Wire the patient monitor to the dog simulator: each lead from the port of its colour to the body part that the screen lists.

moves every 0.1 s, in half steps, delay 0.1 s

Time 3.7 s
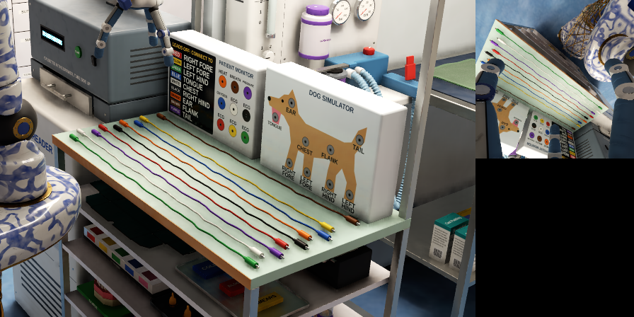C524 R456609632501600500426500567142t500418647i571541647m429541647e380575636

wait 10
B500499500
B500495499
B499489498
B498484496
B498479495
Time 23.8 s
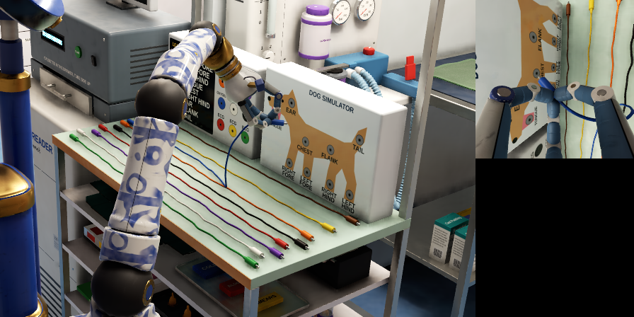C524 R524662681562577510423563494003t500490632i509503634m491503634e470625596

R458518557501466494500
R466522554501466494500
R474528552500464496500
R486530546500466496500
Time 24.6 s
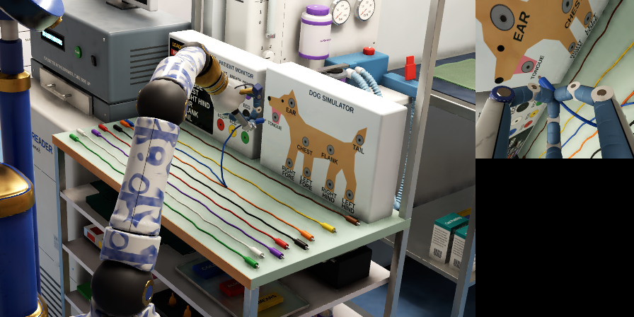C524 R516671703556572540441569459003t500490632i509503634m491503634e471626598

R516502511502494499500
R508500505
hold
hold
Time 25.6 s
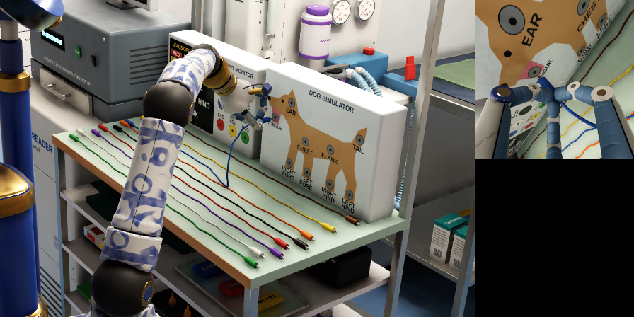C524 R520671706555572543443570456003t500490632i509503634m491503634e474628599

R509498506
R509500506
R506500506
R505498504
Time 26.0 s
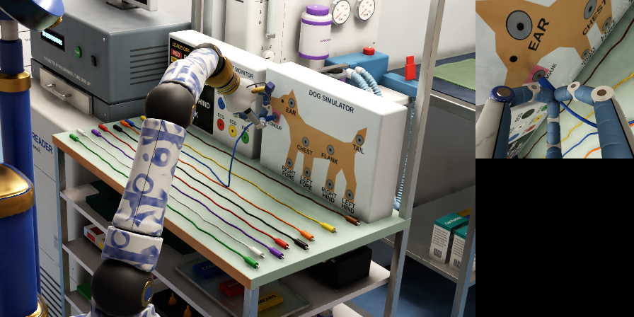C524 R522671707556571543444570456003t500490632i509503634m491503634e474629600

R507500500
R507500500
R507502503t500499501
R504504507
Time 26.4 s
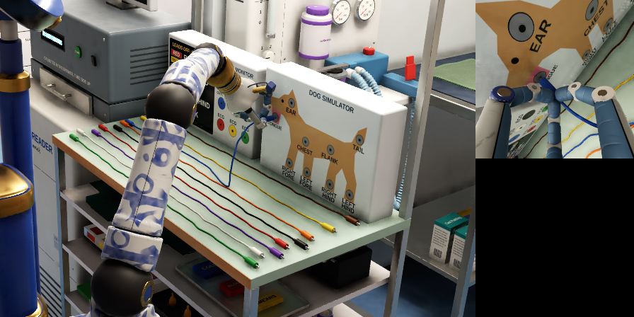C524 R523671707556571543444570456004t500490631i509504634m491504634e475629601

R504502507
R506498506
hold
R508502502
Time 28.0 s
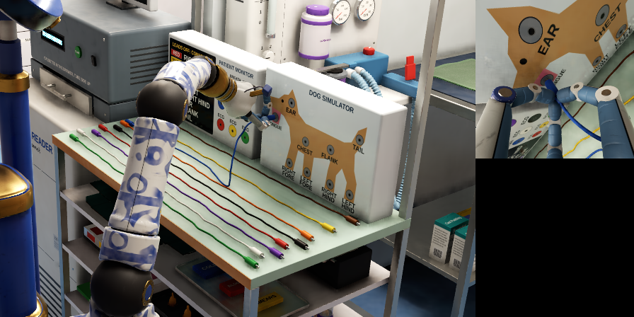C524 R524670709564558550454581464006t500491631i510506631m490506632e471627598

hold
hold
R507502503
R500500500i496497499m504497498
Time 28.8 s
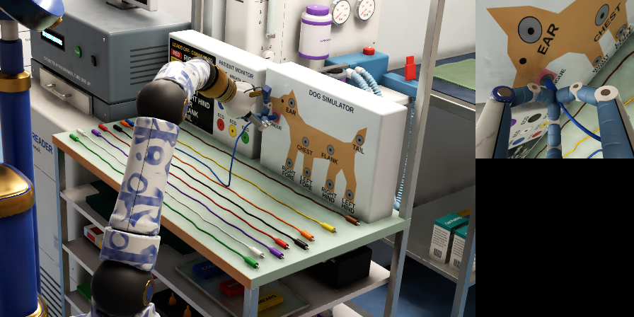C524 R524670709564558550454582464006t500490632i510505632m490505632e471626598

Rt500499500
Rt500503500i498499500m503498500
Rt500505500i496497500m504498500
Rt500505500m504498500
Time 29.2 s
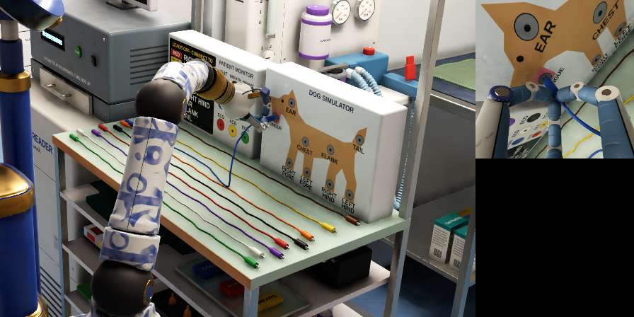C524 R523671709565557550455582465008t500488633i510506633m489506633e470626598

Rt500505500i500500499m500500499
Rt500502498i496498497m504498497
Rt500505495i491495492m509495492
Rt500508493i485491488m514492488
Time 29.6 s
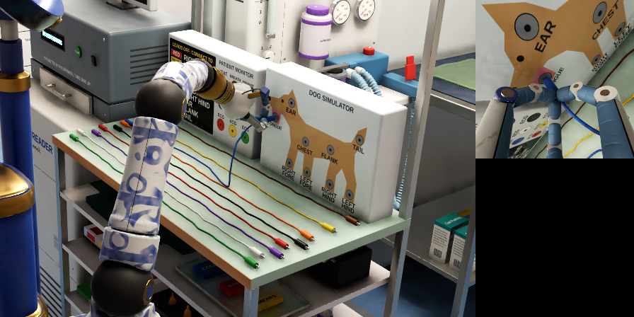C524 R523671709565557550455582465005t500492633i510506634m490506634e470626598

Rt500508494m515492488
hold
hold
R504502502
R507502503
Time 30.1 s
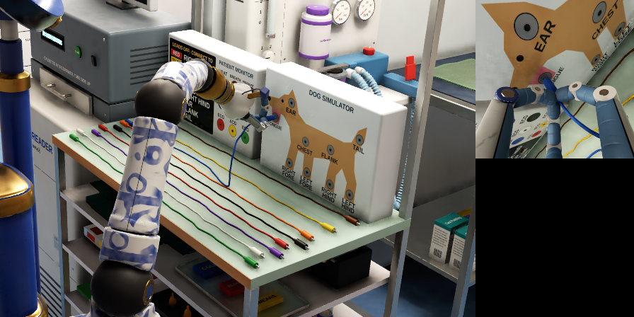C524 R523671709565557550454582465002t500495630i510504633m490504633e470626598

R510504505
R513504506
R517504508
R519504512
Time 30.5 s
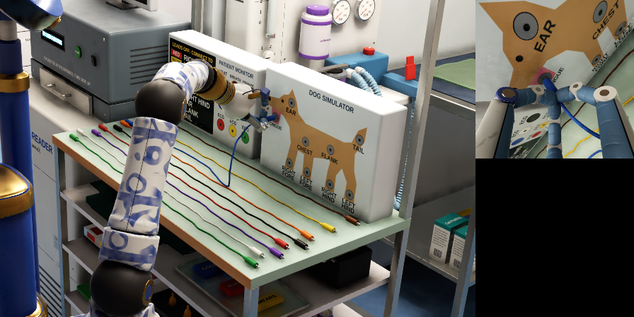C524 R524671709565557550454582465002t500495629i509506633m491505633e470627598

R522504512
R525504513
R519504512
hold
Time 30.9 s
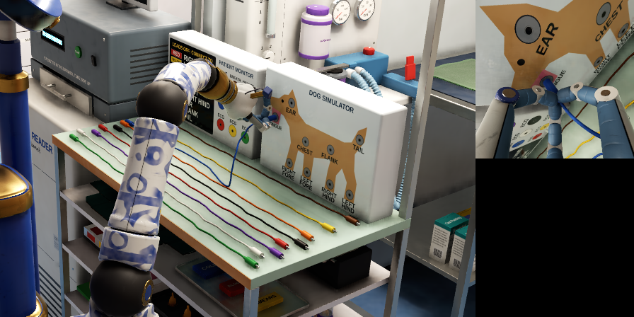C524 R525671710565557550454582465002t500496629i510506632m491506632e471627599

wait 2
R513504509t500502499i488492493m512492492
R509502506t500501500i490493495m510493494
R504500502t500500501i492494496m508495495
R499500498t500499501i493495496m507495496
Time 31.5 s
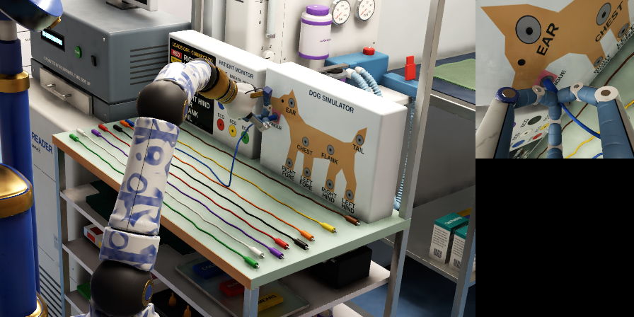C524 R525671710565557550454582465002t500496629i510506632m491506633e471627599

R499500498t500499501i494496497m506496496
Ri495497497m506497497
Rt500499501m505498497
hold
Ri496498497
Rt500497501i498500498m502500498
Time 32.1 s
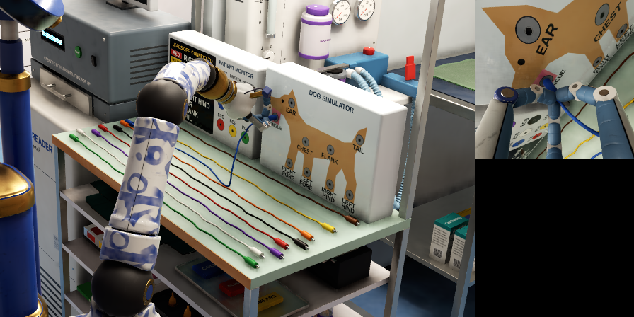C524 R525671709565557550454582465002t500494631i509505633m491504633e471627598

Rt500492502i503503499m497503499
Rt500488502i506505500m493505500
Rt500489502i507505500m492505500
Rm495503500
Rt500498500
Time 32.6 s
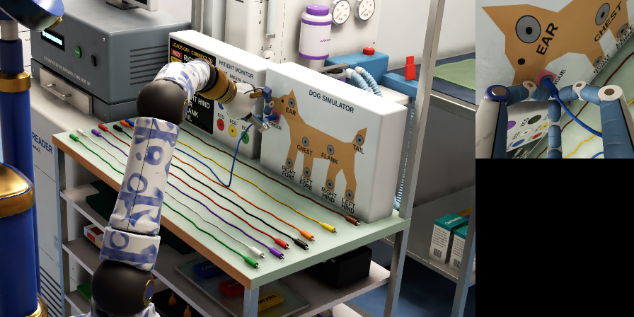C524 R524671709565557550455582465017t500483633i514508633m486508633e471627598

Ri501500500
R500500500
hold
R499500498
R494496494
R489494490
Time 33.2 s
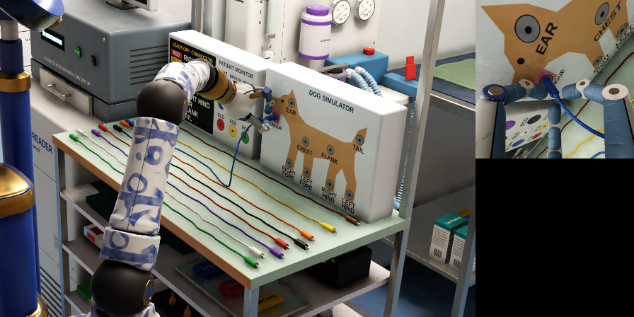C524 R524671709565557550455582465022t500481633i517509633m484509632e470627598

R484492482
R481490474498504501500
R481490462499512503500
R481492455500520507500
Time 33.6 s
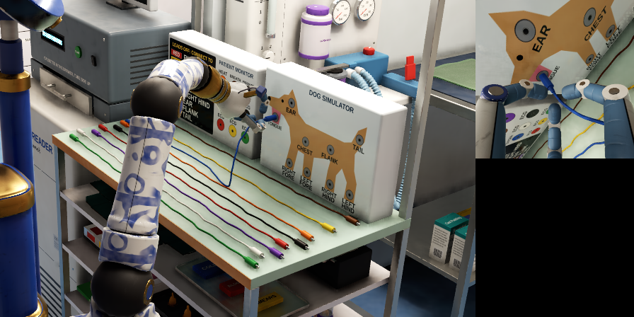C524 R521669704566558548453582466022t500481633i517509633m484509632e469624595

R482494445501526509500
R487498437501532509500
R493504432500536512500
R496508429500536512500
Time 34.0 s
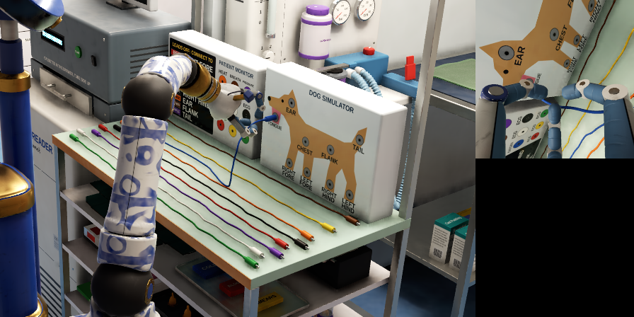C524 R517668691571562535442579478022t500481633i517509633m484509632e465621590

R500510429500536512500
R503514430500536512500
R506516430499534510500
R508518429497534511500
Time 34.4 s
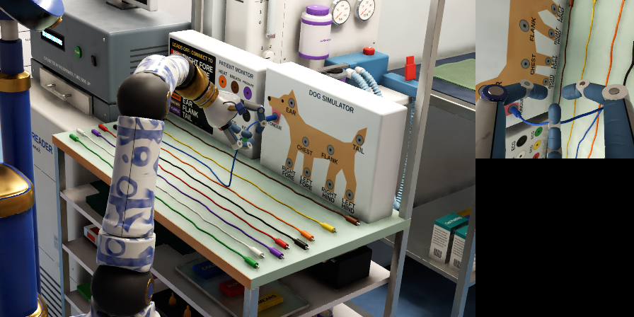C524 R517671675572567517432573496022t500481633i517509633m484509632e464619585

R510518430500536512500
R511520432500536512500
R514524432500536512500
R515524434500536512500
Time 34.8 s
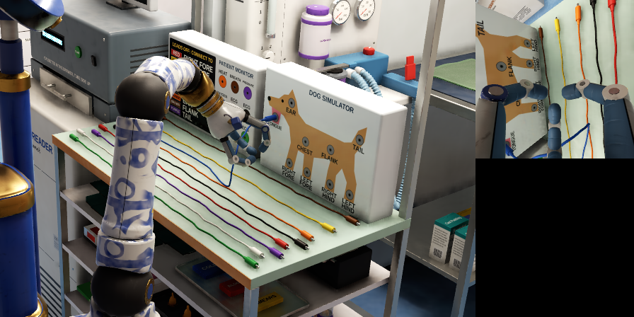C524 R519675661569573501428568512022t500481633i517509633m484509632e464618581

R515526434500534512500
R516528436500534512500
R518530434500536512500
R517532437500534512500
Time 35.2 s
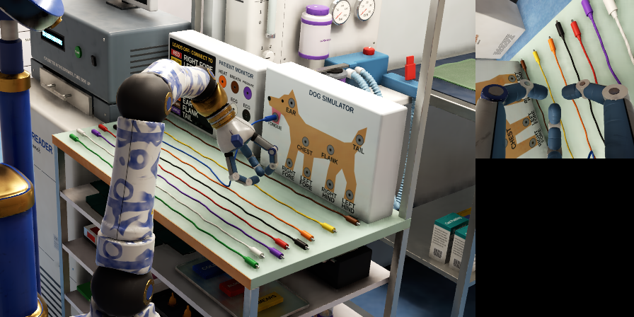C524 R522682644559579483429561535022t500481633i517509633m484509632e465617578

R518534442500534512500
R518536446499534510500
R516536454499534510500
R515534460500534512500
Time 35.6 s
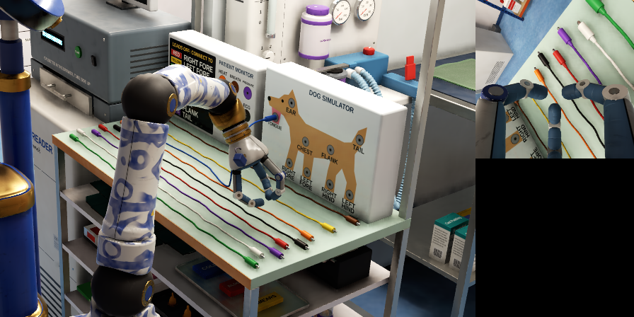C524 R526691631546583469435555553022t500481633i517509633m484509632e467617578

R513532471502530511500
R512528481500524507500
R507522489500514504500
R505516492
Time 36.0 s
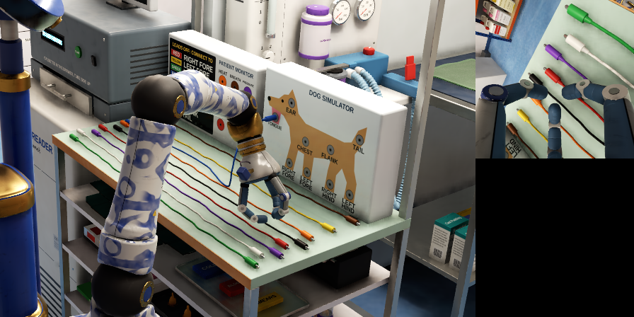C524 R528698625533586462444551566022t500481633i517509633m484509632e471619581

R501508494500502500500
hold
hold
hold
R507506493500498500500
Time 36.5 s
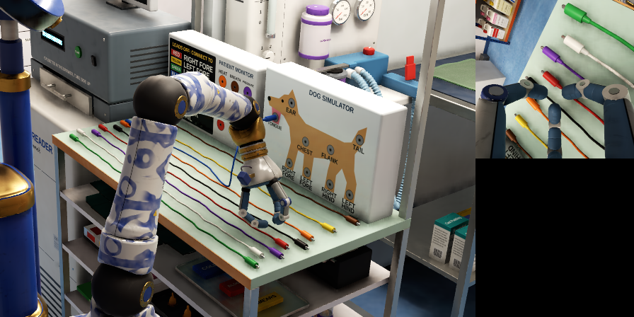C524 R529699624532586461445550567022t500481633i517509633m484509632e471619582

R512514485
R511526484
R510536486
R507534493
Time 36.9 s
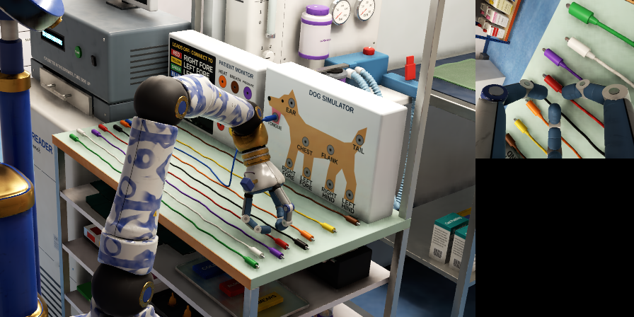C524 R530703622532586462444550566022t500481633i517509633m484509632e472619581

R502524496
R499512498500498500500
Rt500503500i498500501m502500501
R500506500t500506500i496499501m504499501
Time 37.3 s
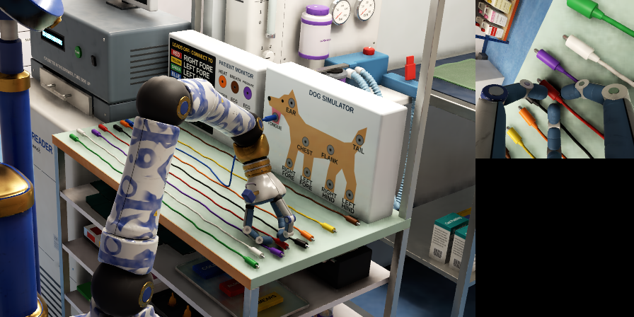C524 R531707621533587462444550566021t500481633i516508632m483508632e473619582

R500508500
R500508500t500505500i495498500m505499500
Rt500499500i495498500m505499500
Rt500502499i496499498m504499498
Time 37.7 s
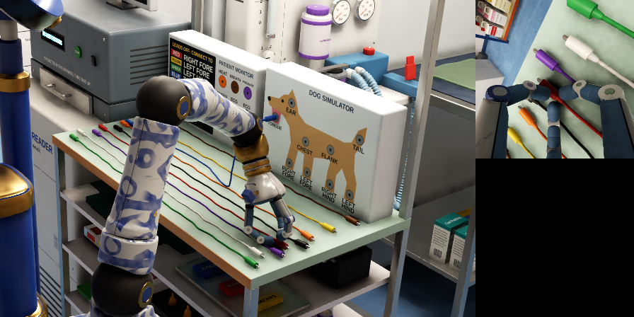C524 R531707621533587462444550566014t500485633i513507633m486506633e473620582

R498510501t500504498i495498497m505499497
hold
hold
R501506502t500502500
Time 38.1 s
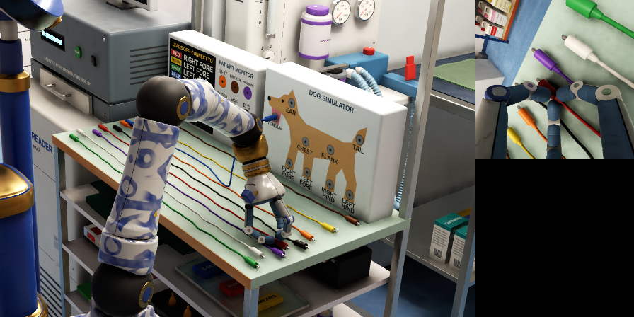C524 R531708621533586462444550566009t500486630i511505632m489504631e473620583

R501504502
R500500500
R500498500
R500492500t500501501m504500499
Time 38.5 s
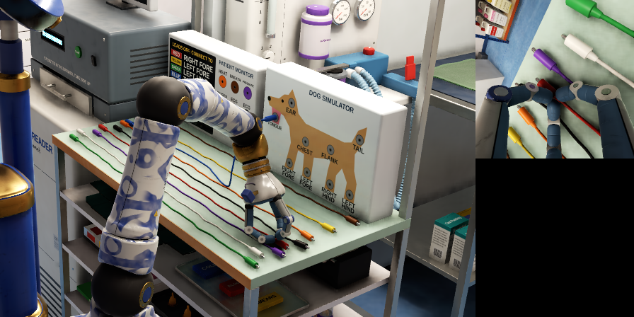C524 R531708622533586462444550566007t500488630i511504632m490504631e473620583

R500488500t500502500i495499497m504499498
R500482500t500503499i494498496m505498497
R500478500t500503499i493497496m507498496
R500478500t500503499i492497496m507497496
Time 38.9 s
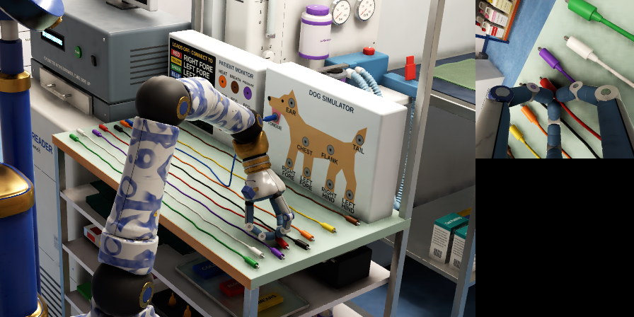C524 R531705622533586462444550566006t500489630i510505632m490504631e472619582

R500480500t500503499i492497495m508497495
R500488500t500503499i491497495m509497495
R500496500t500504499i490496494m510496494
Rt500504498i489496493m510496493
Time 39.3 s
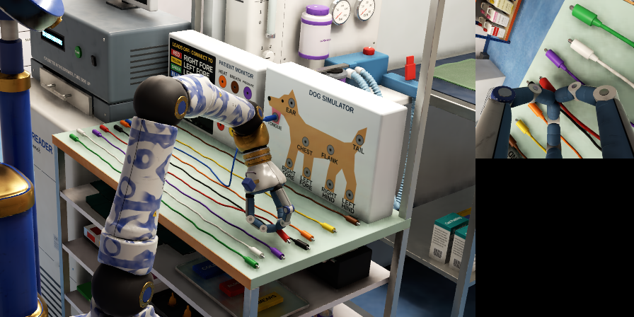C524 R531701622533586462444550566002t500492629i509503632m491503631e471619580

Rt500505498i488495492m512495492
R500498500t500504498i489495492m511495492
R501492502t500502499i491497494m509497494
R504482502t500501500i493498495m507498495
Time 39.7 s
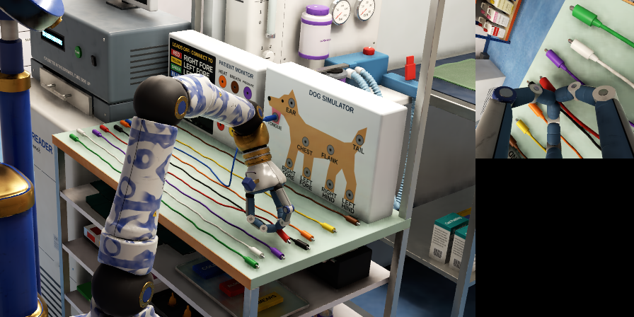C524 R531701622533586462444550566002t500493630i509503633m491503632e471619581

R506472506t500500501i494499497m506499497
R510466508t500499501i495499497m505499497
R513458513t500499501i496500498m504500498
R519450519500496500500t500499501m503500498
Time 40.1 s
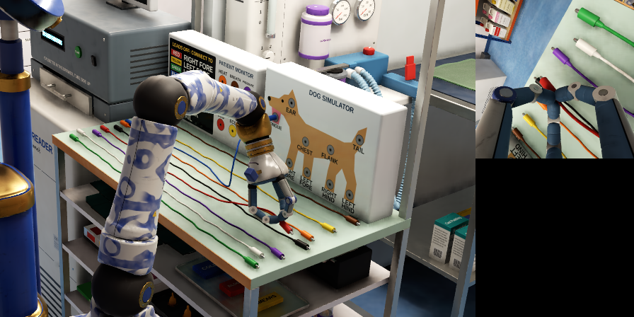C524 R532695623533587462444550566002t500492630i509504633m491503633e472619580

R521444527501488497500i497500498
R524440535499480494500t500499501i497500499m503500499
R524440542497472492500i498500499
R522444547499468491500m502500499
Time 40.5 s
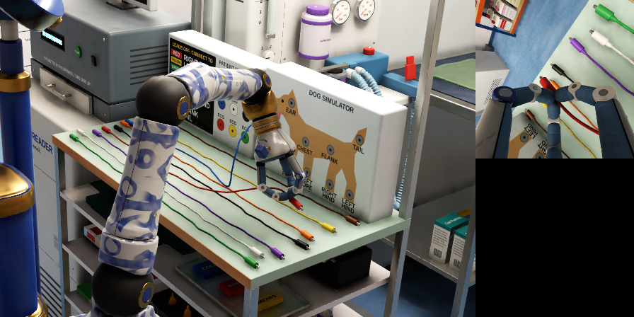C524 R537683629537586465439551561003t500492631i509504633m491504633e472619582

R518448552499466491500
R514452557499466491500
R509458563501466490500
R502464567501464490500t500499501
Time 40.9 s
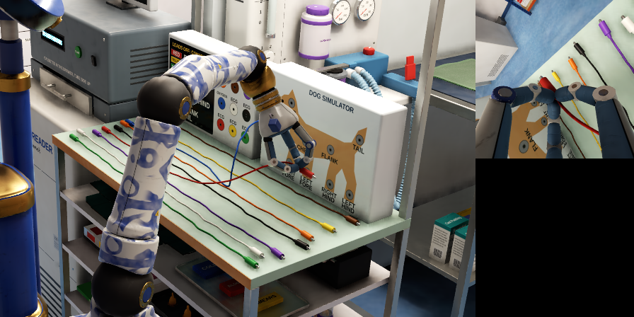C524 R541671640550583475429556544003t500491631i509504633m491504633e473620584

R491474569499464491500e490506518
R483482572499466491500
R476492571501466490500
R471502570499464491500
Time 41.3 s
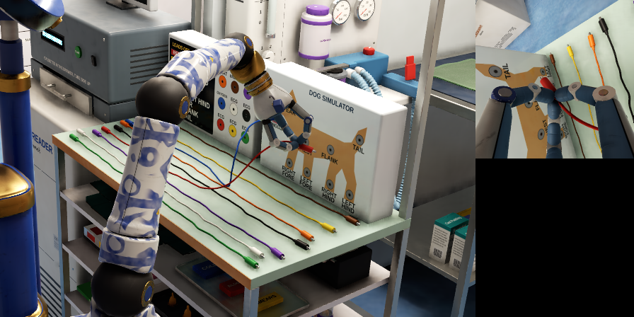C524 R540664656560579489424561524004t500491632i509504633m491504633e472622589

R466512566500464493500m502500499
R463524561502466492500
R463536554502466492500
R462544549500466493500
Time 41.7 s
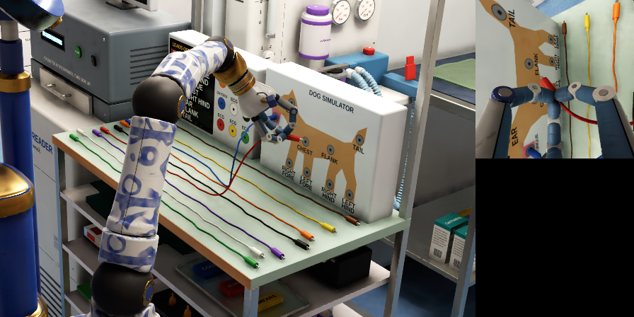C524 R533667672566575506425566503004t500491632i509504633m491504633e469622590

R467552545500466493500
R472560539500464493500
R481564533500464493500
R489566528500466493500
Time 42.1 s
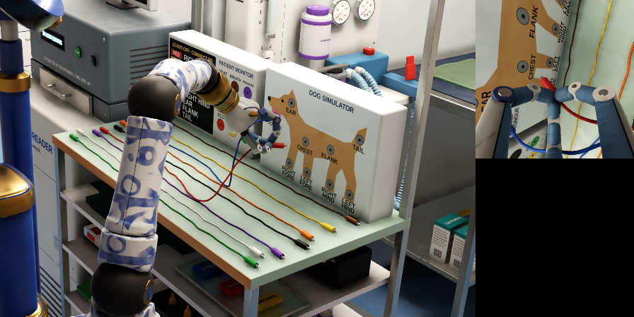C524 R526678683567571523431571483004t500491632i509504633m491504633e468622590

R500564523500466493500
R510556520500466493500
R517542515500470493500
R520530513500476496500
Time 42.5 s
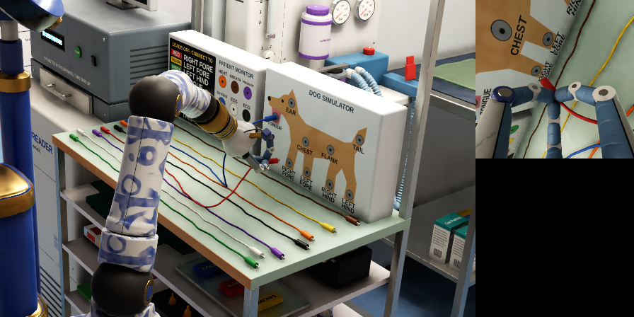C524 R526692689563567540442575466004t500491632i509504633m491504633e468622590

R520516513501484497500
R519506512
R510502505500498500500
hold
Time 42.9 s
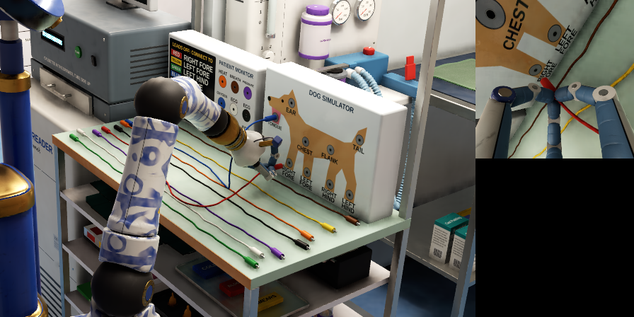C524 R530696693560565547449576460004t500491632i509504633m491504633e471623592

hold
R504496502502502499500
R508494505
R509496506501502497500
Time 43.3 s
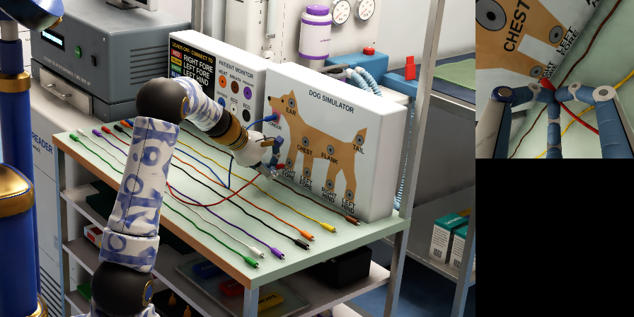C524 R530696693560565548449576460004t500491632i509504633m491504633e471623592

R509498506502504496500
R507498507
R506498506
R508500505
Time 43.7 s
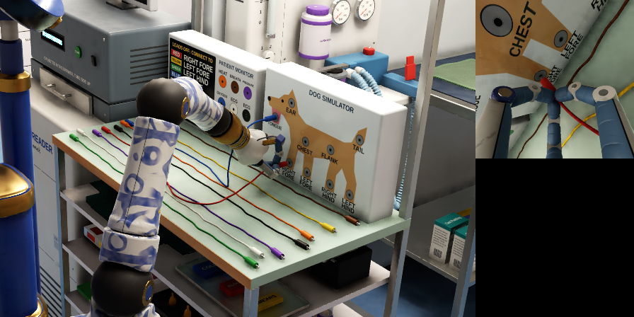C524 R532695695562563547450578462004t500491632i509504633m491504633e471624594

R505500504
R507498503
R508500502
R505502504
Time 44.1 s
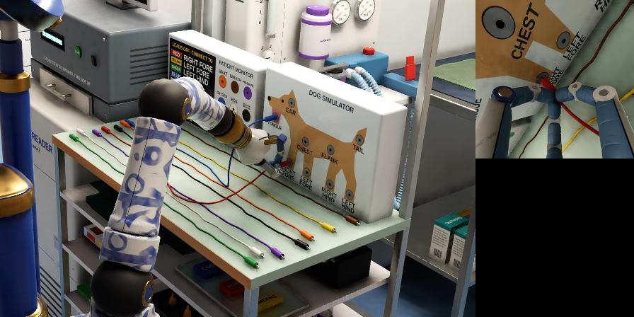C524 R533695695562563547450578462004t500491632i509505633m491505633e472625594

R503504505
R503500505
R504496507
R505498504
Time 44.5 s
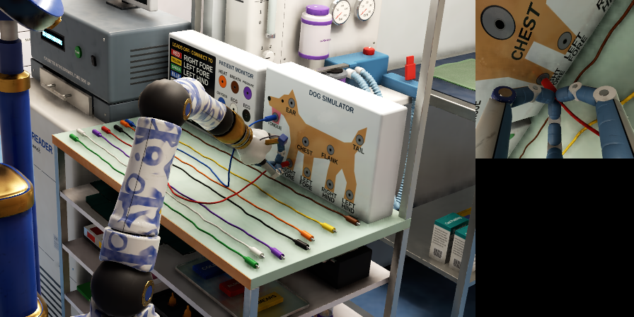C524 R534695696562563547450578462004t500491631i509505633m491505633e472625595

R507502500
hold
hold
hold
